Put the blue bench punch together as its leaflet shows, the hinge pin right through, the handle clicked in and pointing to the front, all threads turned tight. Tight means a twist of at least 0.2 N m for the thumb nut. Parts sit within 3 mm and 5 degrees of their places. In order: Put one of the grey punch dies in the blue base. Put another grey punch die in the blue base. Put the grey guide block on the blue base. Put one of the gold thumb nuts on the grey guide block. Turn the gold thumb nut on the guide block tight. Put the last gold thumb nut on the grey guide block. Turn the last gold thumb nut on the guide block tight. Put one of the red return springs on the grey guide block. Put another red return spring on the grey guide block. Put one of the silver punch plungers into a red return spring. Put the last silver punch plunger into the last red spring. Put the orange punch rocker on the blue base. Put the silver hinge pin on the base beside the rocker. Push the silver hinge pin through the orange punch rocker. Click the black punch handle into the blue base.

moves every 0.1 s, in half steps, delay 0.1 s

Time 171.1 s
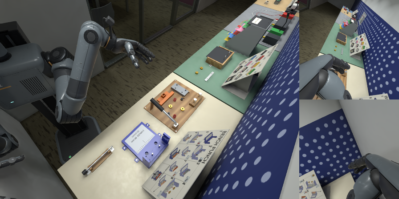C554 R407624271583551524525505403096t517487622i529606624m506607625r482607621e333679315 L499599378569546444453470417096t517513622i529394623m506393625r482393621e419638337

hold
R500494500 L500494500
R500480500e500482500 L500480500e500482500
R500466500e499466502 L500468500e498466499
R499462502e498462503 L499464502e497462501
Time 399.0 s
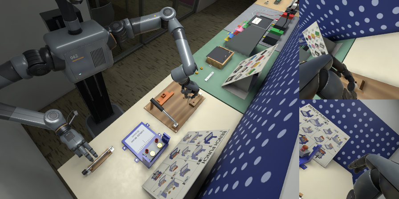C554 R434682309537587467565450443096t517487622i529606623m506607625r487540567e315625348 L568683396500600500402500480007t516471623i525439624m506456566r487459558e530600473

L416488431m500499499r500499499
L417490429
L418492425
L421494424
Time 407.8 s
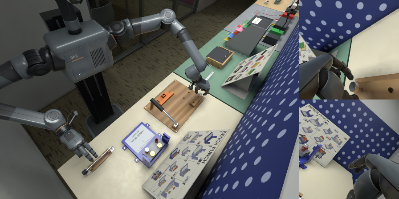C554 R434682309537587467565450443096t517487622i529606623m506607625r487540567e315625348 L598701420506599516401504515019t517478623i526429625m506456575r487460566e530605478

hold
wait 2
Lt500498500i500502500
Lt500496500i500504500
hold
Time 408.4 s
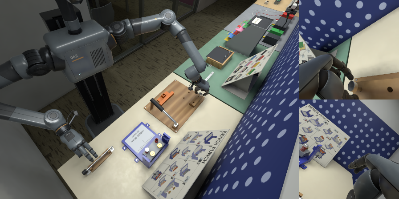C554 R434682309537587467565450443096t517487622i529606623m506607625r487540567e315625348 L598701420506599516401504515018t517478623i526430625m506456575r487460566e530605478

Lt500496500i500504500
Li500504500
Lt500497500i500504500
Lt500497500i500504500
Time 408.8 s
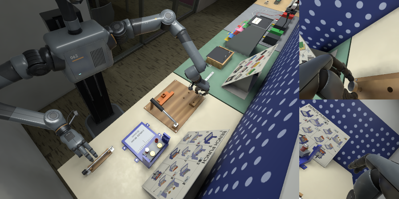C554 R434682309537587467565450443096t517487622i529606623m506607625r487540567e315625348 L598701420506599516401504515011t517473623i525435625m506456575r487460566e530605478

Li500504500
Lt500501500i500501500
Lt500497499i499504498m500500499r500500499
Lt501491498i499509497m500500497r500500497
Lt501488497i499511496
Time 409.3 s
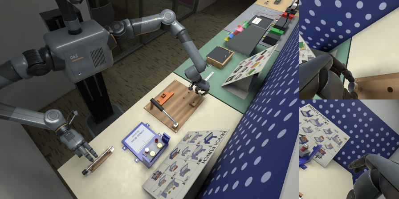C554 R434682309537587467565450443096t517487622i529606623m506607625r487540567e315625348 L598701420506599516401504515010t517473623i525437625m506456575r487460566e530605478

L500496500i499510497m500500497r500500497
L500482500t502489497i499510497m500500497r500500497
L500462500m500500497
L496450499m500500497r500500497
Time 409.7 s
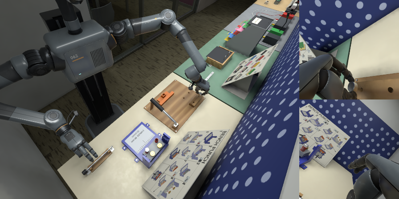C554 R434682309537587467565450443096t517487622i529606623m506607625r487540567e315625348 L598700420506599516401504515007t516471623i525438624m506456571r487459562e530604479

L487444494m500500497
L461446479m500500497r500499497
L432452462
L416464450i499511496m500500497r500499498
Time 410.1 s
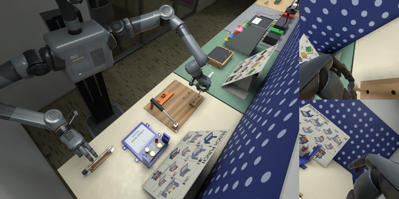C554 R434682309537587467565450443096t517487622i529606623m506607625r487540567e315625348 L595689418506599515401504515007t516470623i525438625m506456567r487459559e528600483

L413472443
L414482438
L414484434502502501500t503490498m500499499r500499499e510492463
L415488432e512492453
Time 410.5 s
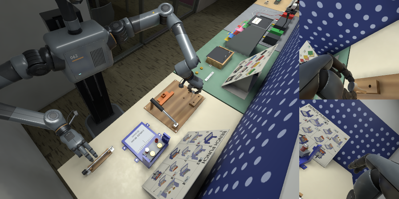C554 R434682309537587467565450443096t517487622i529606623m506607625r487540567e315625348 L579683408507599515401504515007t516470623i525438624m506456564r487458557e528598482

L417490429e514498442
L418492427i499509497e514500435
L421492424t502492498i499508498
L423496423500502500500t502490498i499509497
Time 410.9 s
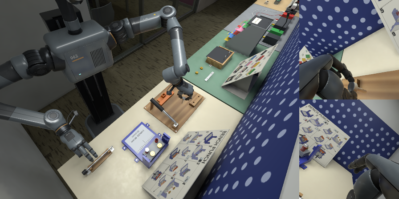C554 R434682309537587467565450443096t517487622i529606623m506607625r487540567e315625348 L559680391507598516401504516008t516471623i525439624m506455563r486457557e530597470

L427496421t503489497i499511496
L430496418
L431498416t503488497i499512496
L434500414499502502500
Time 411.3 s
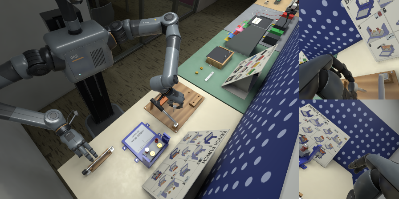C554 R434682309537587467565450443096t517487622i529606623m506607625r487540567e315625348 L543679374507598516402504517007t517471623i525438624m506455563r486457557e532599452

L437502413
L438502412500502500500
L442504409
L446504407
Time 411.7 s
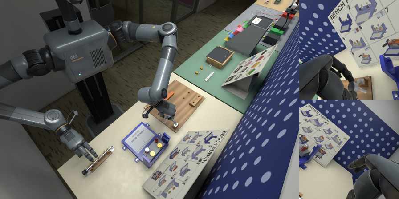C554 R434682309537587467565450443096t517487622i529606623m506607625r487540567e315625348 L529680355507598516402504518007t517471623i525438624m506455563r486457557e528602432

L451506410
L462512427
L476514449
L489508473
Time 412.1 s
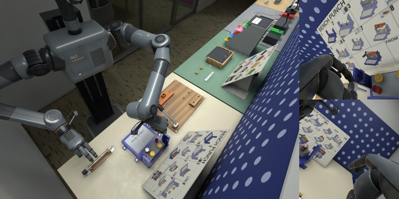C554 R434682309537587467565450442096t517487622i529606623m506607625r487540567e315625348 L519681336507598517402504518007t517471623i525438624m506455563r486457557e518607414

L498502492
Lt502490498i499510497
Lt502494499i499506499
Lt502495499i499505499m500500501r500500501
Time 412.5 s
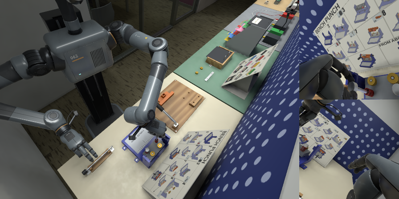C554 R434682309537587467565450443096t517487622i529606623m506607625r487540567e315625348 L518683333507598516402504518007t517471623i525438625m506455563r486457557e516608411

L502506501m500500502
L503512499r500501502
L503518499t501495499
L502520501
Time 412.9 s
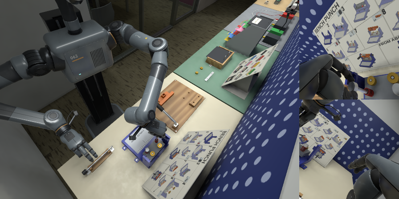C554 R434682309537587467565450443096t517487622i529606623m506607625r487540567e315625348 L518684333507598516402504518008t517471623i525438625m506455565r486457557e516609411

L502522501
L500520500
L500520500
L500520500
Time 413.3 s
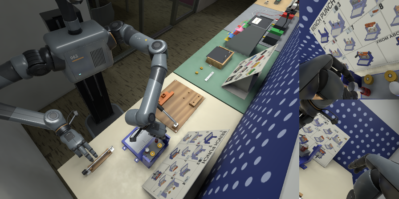C554 R434682309537587467565450443096t517487622i529606623m506607625r487540567e315625348 L518688333507598516402504518008t517471623i525438625m506455565r487458559e516611410

L500520500
L500520500
L500522500
L500520500
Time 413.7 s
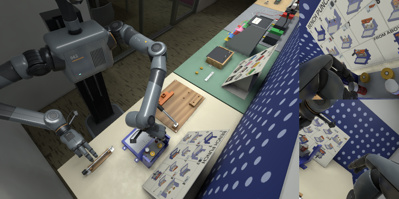C554 R434682309537587467565450443096t517487622i529606623m506607625r487540567e315625348 L518693333507598516402504518008t517471623i525438625m506455565r487458559e515613409

L500512500
hold
Lt501494499i499506498m500500501
Li499507498
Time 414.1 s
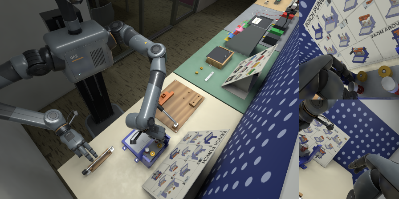C554 R434682309537587467565450443096t517487622i529606623m506607625r487540567e315625348 L518696333507598516402504518008t517471623i525438625m506455565r487458559e515615409

Lt501495499i500505498m500501500
Lt501498500i500501500m500500499
Lt500501500i500499500
Li500498500
Lt500502500i500498500
Lt500502500i500497500
Lt500505500i500494500m500500502r500500501
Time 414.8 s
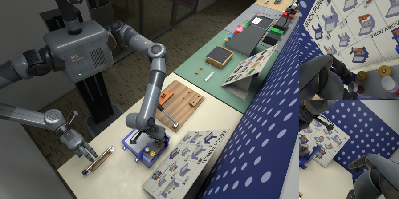C554 R434682309537587467565450443096t517487622i529606623m506607625r487540567e315625348 L518696333507598516402504518011t517473624i525436625m506455565r487458559e515615409

Lm500501505r500501504
Lt500502500m500501507r500501505
Lm500500506r500501505
L502496501m500500505r500500504
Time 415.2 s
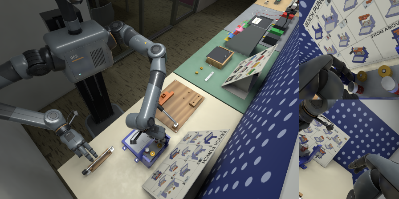C554 R434682309537587467565450443096t517487622i529606623m506607625r487540567e315625348 L518696333507598516402504518018t517477624i526430625m506456570r487459562e515615409

L501472503r500500503
L501446510500502500500
L507432536497508501500
L513432564496512502500
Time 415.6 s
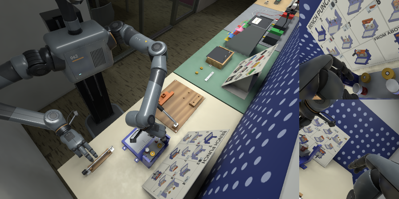C554 R434682309537587467565450443096t517487622i529606623m506607625r487540567e315625348 L518690333507599516402504519017t517477624i526430625m506456575r487459566e516612410

L521448585497514505500
L525466597497518505500
L525482605497518505500
L523490606497518505500
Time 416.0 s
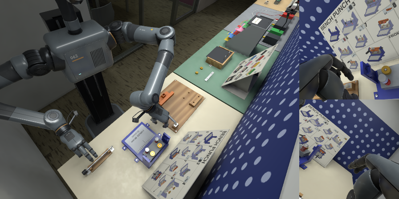C554 R434682309537587467565450443096t517487622i529606623m506607625r487540567e315625348 L522679350506599511404503530017t517477624i526430625m506456575r487459566e527602430

L522500608497520505500
L523506606497520505500
L523512606498518503500
L522516605498518503500
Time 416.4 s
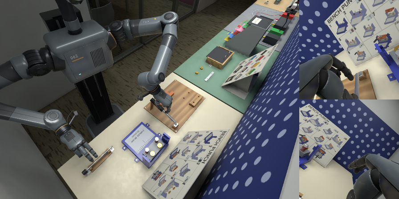C554 R434682309537587467565450443096t517487622i529606623m506607625r487540567e315625348 L527678372505600507410501543017t517477624i526430625m506456575r487459566e531597458

L522520601497518505500
L522526601497518505500
L522534601495518504500
L522542598495518504500
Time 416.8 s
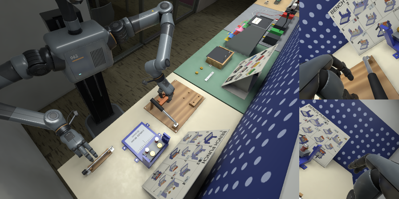C554 R434682309537587467565450443096t517487622i529606623m506607625r487540567e315625348 L531682395503600504417500555017t517477624i526430625m506456575r487459566e525596486

L521552588495516504500
L519558577498514503500
L513560554499510502500
L507552529499506502500
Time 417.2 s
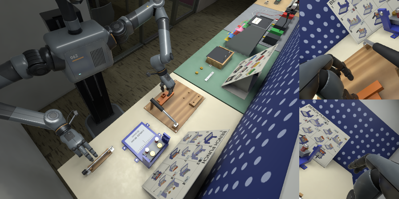C554 R434681309537587467565450443096t517487622i529606623m506607625r487540567e315625348 L536693414501600500424500565017t517477624i526430625m506456575r487459566e514595504

L502530511
L501510503
hold
hold
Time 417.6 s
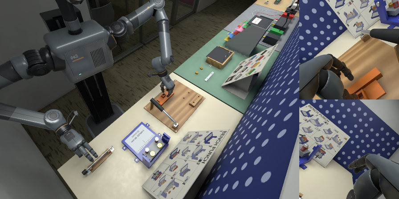C554 R434682309537587467565450443096t517487622i529606623m506607625r487540567e315625348 L536700418500600500426500567017t517477624i526430625m506456575r487459566e514596503

hold
hold
Lt500504500i500495501m500500504
Lt500515502i501485502m500498521
Lt500526500i503471500m500477541
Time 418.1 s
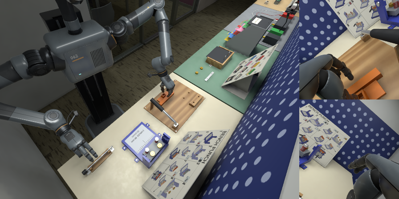C554 R434682309537587467565450443096t517487622i529606623m506607625r487540567e315625348 L536700418500600500426500567020t517479624i526427626m506457577r487459566e514596503

Lt501529499i503471498m500445544
Lt500522496i502482497m500446527
Lt500512497i501491497m500459508
Lm500482500
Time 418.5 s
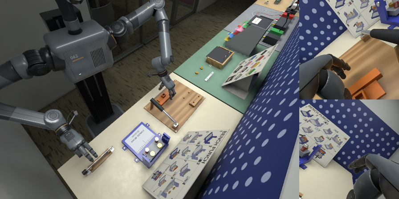C554 R434682309537587467565450443096t517487622i529606623m506607625r487540567e315625348 L536700418500600500426500567093t517511622i529397624m506405625r487459566e514596503

hold
Li500499500
hold
hold
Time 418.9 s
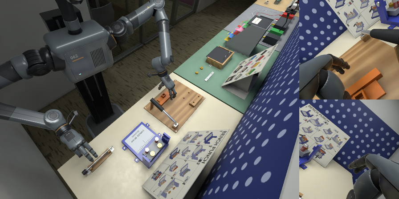C554 R434682309537587467565450443096t517487622i529606623m506607625r487540567e315625348 L536700418500600500426500567096t517512622i529393623m506394625r487459566e514596503

hold
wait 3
L500516500t500490502i499508502m500503500
L500530500500498500500t500485502i499513502m500508500
L500534500t500490502i499515501m500511500
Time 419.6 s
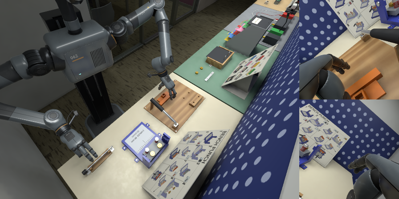C554 R434682309537587467565450443096t517487622i529606623m506607625r487540567e315625348 L536701418500600500426500567096t517511622i529396624m506394625r487459566e515596503

L500532500t500495500m500511499
L500530500t500497500i500502500m500509500
L500524500i500501500m500505500
L498514499t500499500m500501500
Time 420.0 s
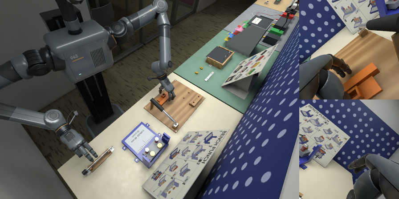C554 R434682309537587467565450443096t517487622i529606623m506607625r487540567e315625348 L537708417500600500425500567074t517499624i528410625m506407624r487459566e519599499

Lt500495501i500504500m500501500r500500499
Lt500500499i500499500r500501500
Lt500496500i500501500m500503500r500500499
Lt500501500m500502500r500500501
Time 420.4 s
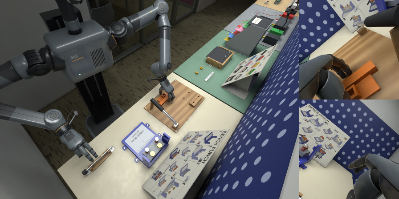C554 R434682309537587467565450443096t517487622i529606623m506607625r487540567e315625348 L536710417500600500425500566069t517496624i527411625m506410625r487460566e520600497

Lt500496500i500503500m500505500
Li500503500m500505500
Li500503500m500505500
Lt500496500i500503500m500505500
Lt500496500i500503500m500505500
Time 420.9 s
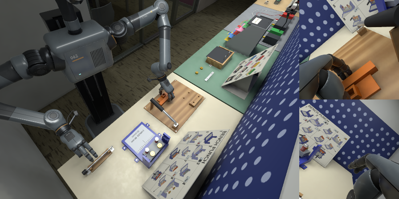C554 R434682309537587467565450443096t517487622i529606623m506607625r487540567e315625348 L536710417500600500425500566061t517492624i527414625m506416625r487460567e520600497

Lt500496500i500504500m500505500
Lt500496500i500504500m500505500
Lt500496500i500504500m500501500
Lt500501500i500505500
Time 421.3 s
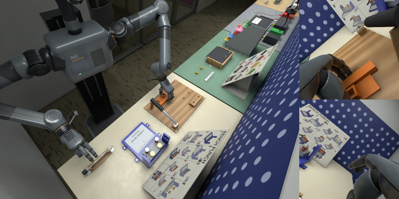C554 R434682309537587467565450443096t517487622i529606623m506607625r487540567e315625348 L536710417500600500425500566053t517489624i527418625m506421625r487460567e520600497

Li500505500
Lt500495499i500502499m500503499
Lt501481498i499507499m500509498r500500498
Lt502469494i499512498m500514496r500500497
L500496500t503466492i499515497m500516495
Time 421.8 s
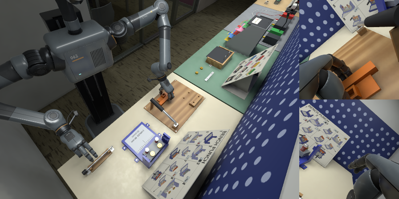C554 R434682309537587467565450443096t517487622i529606623m506607625r487540567e315625348 L536710417500600500425500566050t517488623i526422625m506422624r487460567e520600497

L500480500t503466492i499517497m500518495r500500497
L501456498r500500497
L499430494r500500497
L495410485r500500497
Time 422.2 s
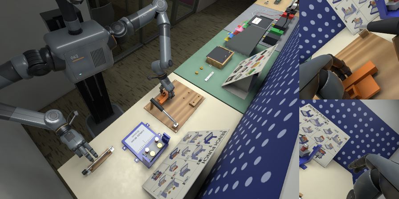C554 R434682309537587467565450443096t517487622i529606623m506607625r487540567e315625348 L537704417500600500425500566047t516486624i526422625m506422624r487460562e518598500

L491406470
L489410452r500499497
L485420435
L482434421
